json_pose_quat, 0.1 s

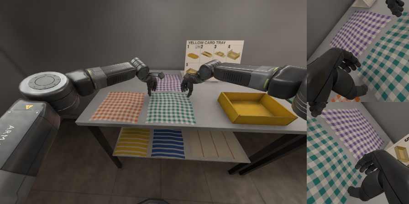R 705 -172 882, -1 0 -100, 94 35 -1, 45, tips 15 17 125, 21 77 125, 4 77 125, -13 78 121, -28 79 109. L 700 44 887, -1 1 -100, -94 34 1, 45, tips 15 -17 124, 21 -77 125, 4 -77 125, -13 -78 121, -27 -80 109. Base. Head 3 32. Camera 168 4 1272, 75 4 -66, 5 -100 -1
{"right": {"position": [0.705, -0.172, 0.882], "rotation": [0.004, -0.570, -0.821, 0.000], "gripper": 0.045, "thumb": [0.015, 0.017, 0.125], "index": [0.021, 0.077, 0.125], "middle": [0.004, 0.077, 0.125], "ring": [-0.013, 0.078, 0.121], "little": [-0.028, 0.079, 0.109]}, "left": {"position": [0.700, 0.044, 0.887], "rotation": [0.001, 0.575, -0.818, -0.004], "gripper": 0.045, "thumb": [0.015, -0.017, 0.124], "index": [0.021, -0.077, 0.125], "middle": [0.004, -0.077, 0.125], "ring": [-0.013, -0.078, 0.121], "little": [-0.027, -0.080, 0.109]}, "base": [0.000, 0.000, 0.000], "head": [0.053, 0.559]}

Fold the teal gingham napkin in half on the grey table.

{"right": {"position": [0.711, -0.168, 0.866], "rotation": [0.003, -0.570, -0.822, 0.000], "ring": [-0.012, 0.078, 0.121]}, "left": {"position": [0.708, 0.035, 0.866], "rotation": [-0.002, 0.575, -0.818, -0.002], "gripper": 0.046, "thumb": [0.015, -0.016, 0.124]}}
